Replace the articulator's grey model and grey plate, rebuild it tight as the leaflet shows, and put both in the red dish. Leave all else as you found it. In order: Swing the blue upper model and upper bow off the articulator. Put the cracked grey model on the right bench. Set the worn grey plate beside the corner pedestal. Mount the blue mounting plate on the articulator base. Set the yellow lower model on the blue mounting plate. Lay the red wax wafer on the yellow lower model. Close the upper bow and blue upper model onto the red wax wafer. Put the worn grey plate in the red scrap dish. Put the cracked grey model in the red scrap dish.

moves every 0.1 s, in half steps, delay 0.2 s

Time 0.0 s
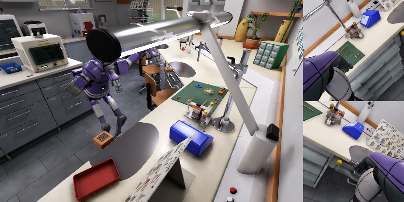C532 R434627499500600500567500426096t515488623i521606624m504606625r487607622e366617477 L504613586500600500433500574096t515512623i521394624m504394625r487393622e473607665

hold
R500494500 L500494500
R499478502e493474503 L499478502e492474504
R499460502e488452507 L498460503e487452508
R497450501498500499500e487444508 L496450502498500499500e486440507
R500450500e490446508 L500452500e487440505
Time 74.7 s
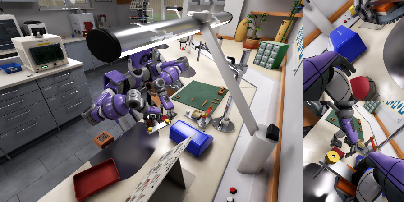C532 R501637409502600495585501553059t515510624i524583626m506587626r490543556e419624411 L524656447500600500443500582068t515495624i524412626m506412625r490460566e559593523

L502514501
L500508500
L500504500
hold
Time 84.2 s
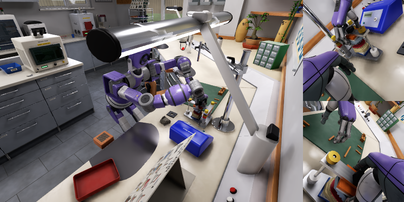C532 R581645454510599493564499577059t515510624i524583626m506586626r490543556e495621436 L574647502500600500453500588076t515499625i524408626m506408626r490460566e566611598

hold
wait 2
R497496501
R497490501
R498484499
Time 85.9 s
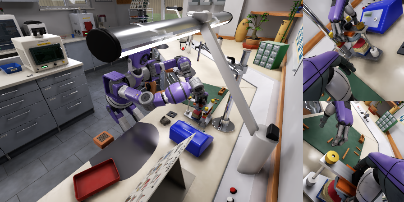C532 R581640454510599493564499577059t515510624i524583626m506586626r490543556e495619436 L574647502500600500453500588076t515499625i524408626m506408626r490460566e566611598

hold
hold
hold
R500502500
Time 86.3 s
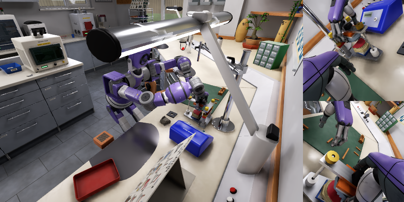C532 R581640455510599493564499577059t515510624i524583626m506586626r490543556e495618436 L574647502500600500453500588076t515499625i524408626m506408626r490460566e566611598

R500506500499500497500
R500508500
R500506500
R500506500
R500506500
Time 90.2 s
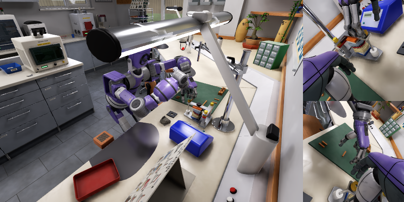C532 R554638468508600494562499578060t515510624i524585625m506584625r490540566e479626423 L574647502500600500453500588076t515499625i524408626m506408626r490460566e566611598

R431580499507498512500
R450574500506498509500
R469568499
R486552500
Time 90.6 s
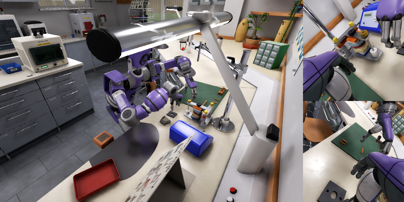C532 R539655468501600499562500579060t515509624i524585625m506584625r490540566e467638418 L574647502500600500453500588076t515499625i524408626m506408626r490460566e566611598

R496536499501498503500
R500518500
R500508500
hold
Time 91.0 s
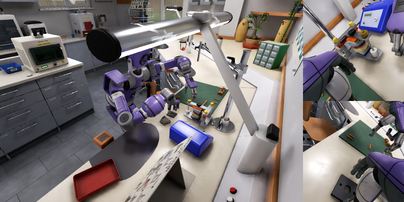C532 R538663468500600500561500579060t515509624i524585625m506584625r490540566e464642418 L574647502500600500453500588076t515499625i524408626m506408626r490460566e566611598

hold
R498506499500502500500
R498514499498504499500
R498518499
R498516499
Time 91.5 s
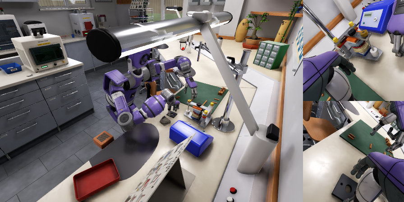C532 R537664468500600500561500579060t515509624i524585625m506584625r490540566e463643418 L574647502500600500453500588076t515499625i524408626m506408626r490460566e566611598

R500510500
hold
hold
Rt500505500i500495500m500495500
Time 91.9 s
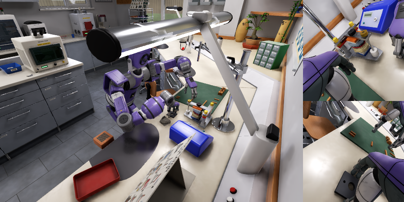C532 R537667468500600499562500578059t515509624i524584625m506584625r490540566e462644418 L574647502500600500453500588076t515499625i524408626m506408626r490460566e566611598

hold
Rt500505500i500495500
Rt500499500i500495500m500501500
Rt499500500i500499500m501500500
Rt500505500i500498500m500498500r500500499
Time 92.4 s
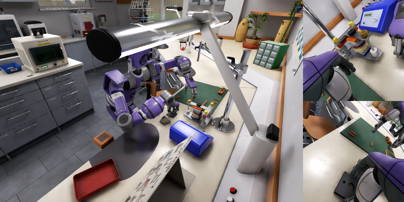C532 R537667468500600499562500578054t515512624i524580625m506581625r490540566e462644418 L574647502500600500453500588076t515499625i524408626m506408626r490460566e566611598

Rt501509500i500498500m500496500r500500497
R500492500
R500476500t501508499i499496500r500500497e503482495
R496458495m500496499r500500497
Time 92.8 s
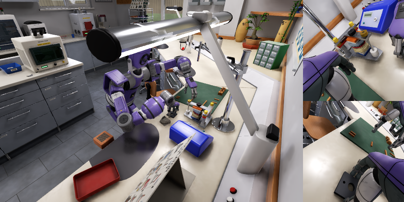C532 R537666468500600499562500578052t515513625i524580625m506580625r490541564e462644418 L574647502500600500453500588076t515499625i524408626m506408626r490460566e566611598

R491446489500504500500
R476450474500512500500r500500497
R459470453500520500500
R440492431502528501500i500496500r500501497
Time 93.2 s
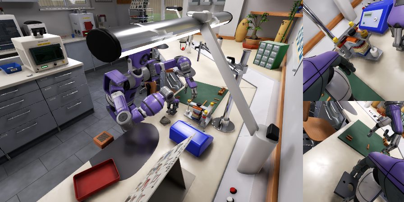C532 R534656464500600499567500575052t515513624i523580625m506580625r490541560e461638416 L574647502500600500453500588076t515499625i524408626m506408626r490460566e566611598

R427500415502536501500
R421500406500540500500e365482482
R416500402500544500500
R416500402500542500500
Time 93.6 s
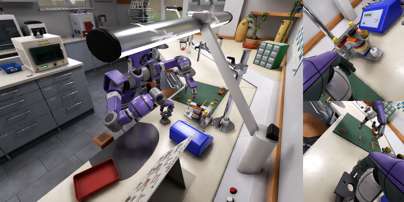C532 R520656449501600500582500558052t515513624i524580626m506580625r490541558e438636411 L574647502500600500453500588076t515499625i524408626m506408626r490460566e566611598

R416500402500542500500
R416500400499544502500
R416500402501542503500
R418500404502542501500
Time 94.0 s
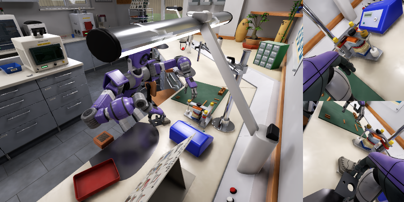C532 R502656428501600500596499529052t515513624i524580626m506580625r490542558e409629415 L574647502500600500453500588076t515499625i524408626m506408626r490460566e566611598

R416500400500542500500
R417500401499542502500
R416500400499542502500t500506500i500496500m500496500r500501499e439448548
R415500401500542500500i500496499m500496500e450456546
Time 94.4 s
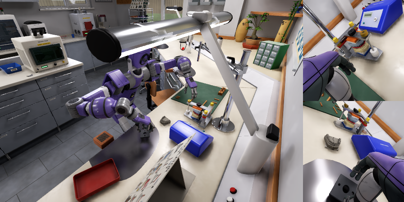C532 R485655408500600500600500499042t516519624i523576625m506577624r490542558e390616425 L574647502500600500453500588076t515499625i524408626m506408626r490460566e566611598

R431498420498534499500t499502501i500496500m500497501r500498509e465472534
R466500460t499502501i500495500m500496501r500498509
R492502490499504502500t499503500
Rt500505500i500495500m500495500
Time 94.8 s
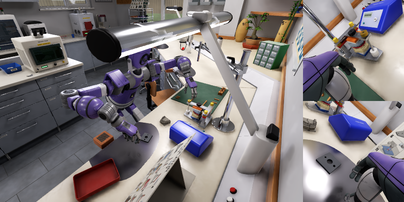C532 R471655393501600500597499476034t515522625i523571625m506573625r490540564e382610432 L574647502500600500453500588076t515499625i524408626m506408626r490460566e566611598

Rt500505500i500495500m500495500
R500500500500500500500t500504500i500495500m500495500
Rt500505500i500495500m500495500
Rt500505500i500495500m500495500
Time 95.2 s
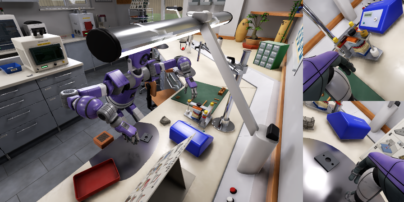C532 R471655393500600500597500476023t515528625i523565625m506566625r490540566e382610432 L574647502500600500453500588076t515499625i524408626m506408626r490460566e566611598

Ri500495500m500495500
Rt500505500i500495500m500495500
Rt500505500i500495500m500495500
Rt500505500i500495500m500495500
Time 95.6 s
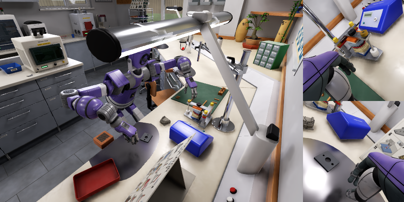C532 R471655392500600500597499476011t515533625i523559625m506560626r490540566e382610432 L574647502500600500453500588076t515499625i524408626m506408626r490460566e566611598

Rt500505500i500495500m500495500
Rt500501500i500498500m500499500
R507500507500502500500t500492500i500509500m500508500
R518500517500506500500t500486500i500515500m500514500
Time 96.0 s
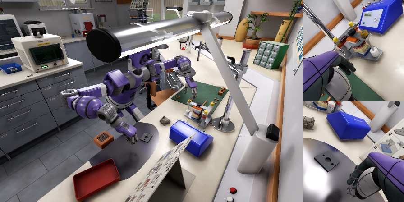C532 R471655392500600500597499476001t515539625i523554626m506555626r490540566e382610432 L574647502500600500453500588076t515499625i524408626m506408626r490460566e566611598

R537500535500512500500t500482500i500519500m500518500
R555500551500518500500t500482500i500519500m500518500
R565500561500522500500t500483500i500517500m500516500
R568502563500522500500
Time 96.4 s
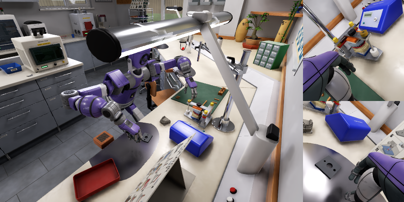C532 R478656399500600500595500468038t515520625i523574626m506574626r490540566e385611430 L574647502500600500453500588076t515499625i524408626m506408626r490460566e566611598

R556514552500518500500
R540530537500514500500
R523536520
R509534508
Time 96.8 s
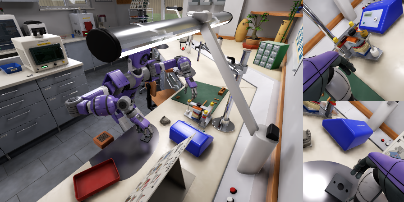C532 R490658410500600500590500456060t515509625i523584626m506584626r490540566e393620422 L574647502500600500453500588076t515499625i524408626m506408626r490460566e566611598

R502520501
hold
hold
hold
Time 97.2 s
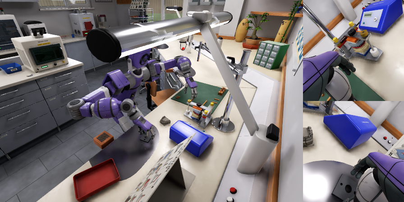C532 R491663411500600500589500455060t515509625i523584626m506584626r490540566e394621422 L574647502500600500453500588076t515499625i524408626m506408626r490460566e566611598

R500510500
R500518500501502498500
R499520502
R500516500
hold
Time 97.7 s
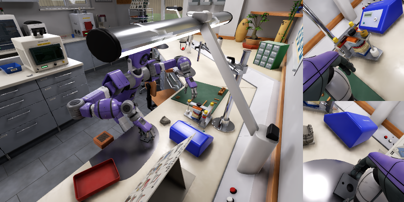C532 R491666411500600500589500454060t515509625i523584626m506584626r490540566e394621422 L574647502500600500453500588076t515499625i524408626m506408626r490460566e566611598

hold
Rm500501500
hold
Rt500503500i500498500m500497500
Rt500505500i500496500m500495500
Rt500504500i500496500
Rt500504500i500495500m500495500
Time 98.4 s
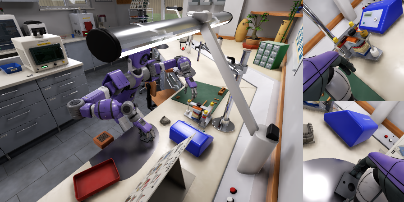C532 R491667411501600500589500454058t515509625i523583626m506582625r490540566e394621422 L574647502500600500453500588076t515499625i524408626m506408626r490460566e566611598

Rt500504500i500495500m500495500
Ri500495500m500498500
Rt500499500i500495500m500501500
R497504501t500504500i500499500m500498500
Rt500508499i500497499m500496499r500500497
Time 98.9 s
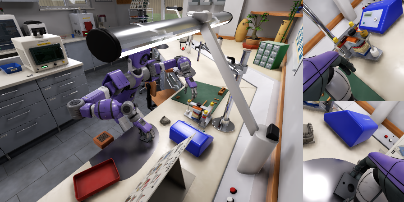C532 R491667411501600500589499454053t515509625i524578626m506578625r490540566e394621422 L574647502500600500453500588076t515499625i524408626m506408626r490460566e566611598

hold
Rt500508499i500496499m500495499r500500497
R500504500t500508500r500500497
hold
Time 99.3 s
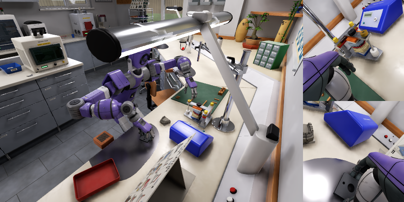C532 R491667411501600500589499454052t515510624i524578625m506577625r490540563e394621422 L574647502500600500453500588076t515499625i524408626m506408626r490460566e566611598

Rr500500497
R500502500
R500488500r500501498
R498472499
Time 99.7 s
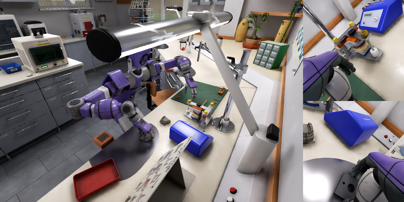C532 R491667411501600500589500454052t515510624i524577625m506577625r490540560e394621422 L574647502500600500453500588076t515499625i524408626m506408626r490460566e566611598

R494452494
R487444487500502500500r500501499
R471458468500508500500
R454480447500512500500
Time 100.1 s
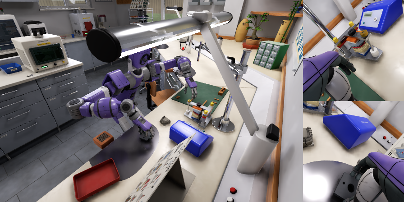C532 R490660410501600500589500454052t515510624i524577625m506577625r490541559e393620422 L574647502500600500453500588076t515499625i524408626m506408626r490460566e566611598

R437496429500516500500
R426500416500518500500e456458540
R418500411500520500500e462466539
R416500407500522500500e472476531
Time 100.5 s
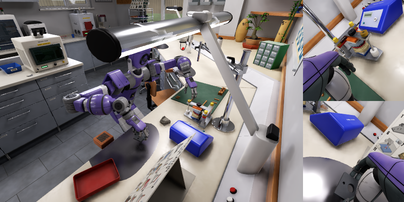C532 R480656398501600500584500446052t515510624i524577625m506577625r490542558e385611430 L574647502500600500453500588076t515499625i524408626m506408626r490460566e566611598

R416500407499522502500
R417500408499522502500
R416500407499522502500
R417500408500522500500
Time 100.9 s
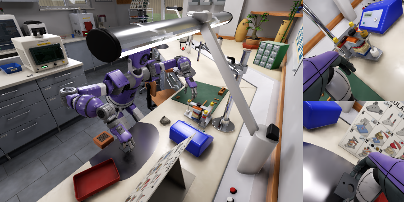C532 R462656379500600500575500434052t515510624i524577625m506577625r490542558e380606435 L574647502500600500453500588076t515499625i524408626m506408626r490460566e566611598

R416500407500522500500
R416502407499522502500
R421502413499520502500t501509499i499496500r500500499
R428500420499518502500
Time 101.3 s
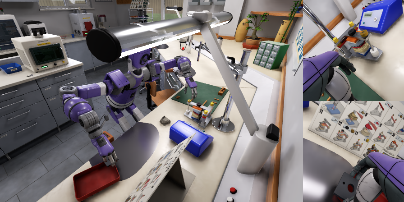C532 R444656360501600501564500423052t515510624i524577625m506577625r490542558e381607435 L574647502500600500453500588076t515499625i524408626m506408626r490460566e566611598

R441500434497516501500
R452502446499512502500
R468500462499508502500
R478502475499506502500
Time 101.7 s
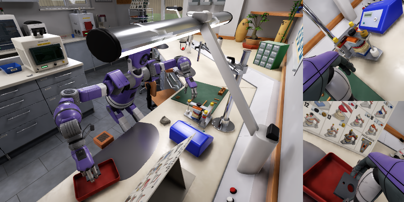C532 R429656345501600500554500416052t516510624i523577625m506577625r490542557e384611430 L574647502500600500453500588076t515499625i524408626m506408626r490460566e566611598

R489502488
hold
hold
hold
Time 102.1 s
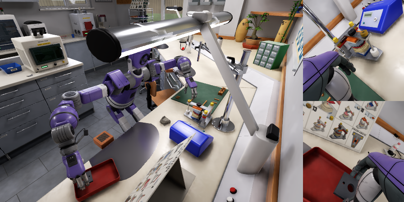C532 R425656340500600500551500414052t516510624i523577625m506577625r490542557e385612429 L574647502500600500453500588076t515499625i524408626m506408626r490460566e566611598

hold
hold
R501498498
hold
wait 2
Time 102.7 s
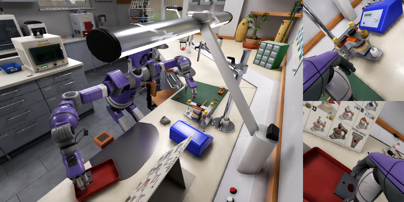C532 R425656340500600500551500414052t516510624i523577625m506577625r490542557e386612429 L574647502500600500453500588076t515499625i524408626m506408626r490460566e566611598

R501512503
R501524506500502500500
R502532504
R499534502
R500528500
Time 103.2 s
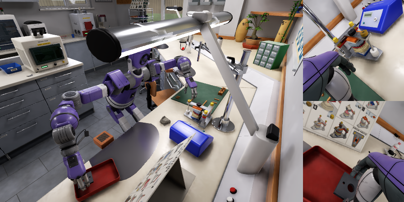C532 R426660340500600500550500413052t516510624i523577625m506577625r490542557e385612429 L574647502500600500453500588076t515499625i524408626m506408626r490460566e566611598

R500520500
R500514500
R500510500
R500506500t500508500
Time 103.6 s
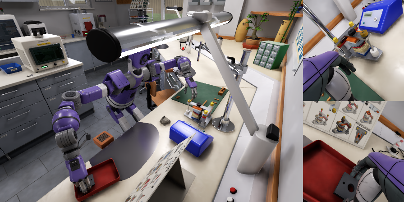C532 R426665341500600500550500413052t516510624i523577625m506577625r490542557e385612429 L574647502500600500453500588076t515499625i524408626m506408626r490460566e566611598

hold
hold
R500500500t500504500i500498500m500498500
R500498500t500500499i501500500m500501500
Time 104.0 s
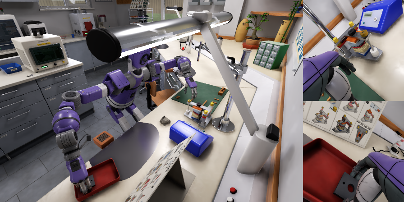C532 R426666341500600500550500413052t516510624i523577625m506577625r490542557e385612429 L574647502500600500453500588076t515499625i524408626m506408626r490460566e566611598

R500494500t500499500i500501500
R500490500t500499500i500502500m500502500
R500480500t500498500i499503500m500502500
R502470501t500498500i500504500m500504500
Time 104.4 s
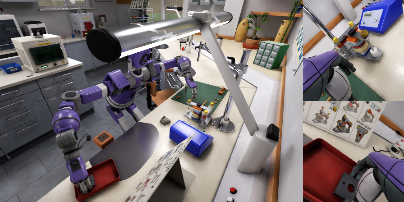C532 R426665341500600500550500413055t515508624i524578625m506578625r490542557e385612429 L574647502500600500453500588076t515499625i524408626m506408626r490460566e566611598

R506460509t500493500i500510500m500510500r500499504
R517456518t500489500i500514500m500515500r500498506
R535470538500498500500t500492500i500512500r500498506e486488514
R553490560r500499505e480482523
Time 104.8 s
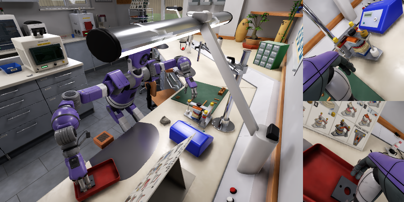C532 R427658342500600500550500413067t515504624i523586626m506586625r490541559e384610430 L574647502500600500453500588076t515499625i524408626m506408626r490460566e566611598

R570498579e477478528
R579502590501498498500r500500502
R585500596t500501500
R588500598
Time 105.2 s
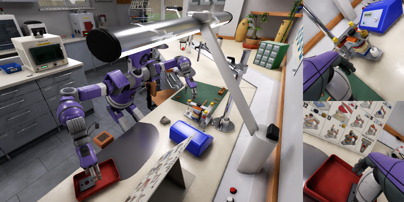C532 R439656355500600500551500414082t515498624i523595626m506595625r490540565e380606435 L574647502500600500453500588076t515499625i524408626m506408626r490460566e566611598

R585500596502498501500
R585500596
R587500597501498498500
R587498597501498498500
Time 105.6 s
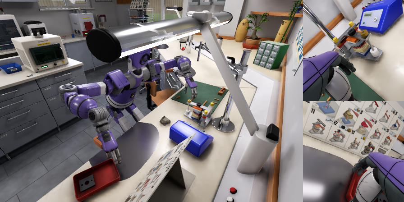C532 R457656375500600499552500414082t515499624i523595626m506595625r490540566e381605435 L574647502500600500453500588076t515499625i524408626m506408626r490460566e566611598

R586500594
R587502597503496499500
R586500594
R587500597e611600435
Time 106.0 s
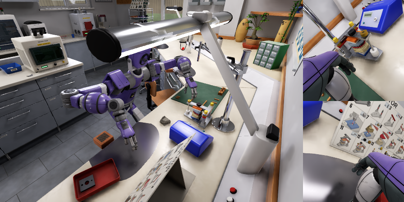C532 R475655395500600500553500415081t515499624i523595626m506595625r490540566e389614426 L574647502500600500453500588076t515499625i524408626m506408626r490460566e566611598

R588500595500498500500e633592442
R588498598e652574453
R587500597e653540466
R585500596502498501500e647500479
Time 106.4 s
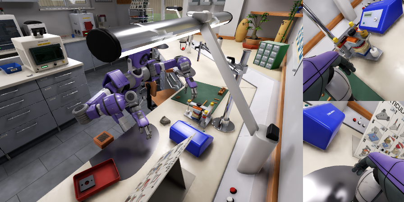C532 R493655414501600500554499416081t515499624i523595626m506595625r490540566e415633414 L574647502500600500453500588076t515499625i524408626m506408626r490460566e566611598

R582500594e638472489
R578500589500498500500e626460498
R565500572500498500500e602460506
R550498558e579458512
